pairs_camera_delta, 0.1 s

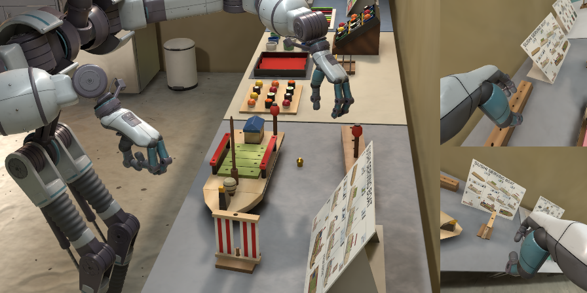R -177 64 1499, 7 89 44, 85 18 -50, 16, tips 24 32 133, 26 84 135, 9 54 93. L 321 -116 1869, -6 92 38, -67 -32 67, 57, tips 21 -20 153, 34 -97 155, 9 -97 155. Base. Camera 1000, -6 -89 -45

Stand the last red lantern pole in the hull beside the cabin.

R: position x=+0 y=+0 z=-1 rotation rx=+0.0 ry=+0.0 rz=-0.1 thumb thumb_x=+0 thumb_y=+0 thumb_z=+0 middle middle_x=+0 middle_y=+0 middle_z=+0 | L: position x=+52 y=-6 z=+14 rotation rx=+2.3 ry=+0.0 rz=-3.6 grip=+1 thumb thumb_x=+0 thumb_y=+0 thumb_z=+0 index index_x=+0 index_y=+0 index_z=+0 middle middle_x=+0 middle_y=+0 middle_z=+0
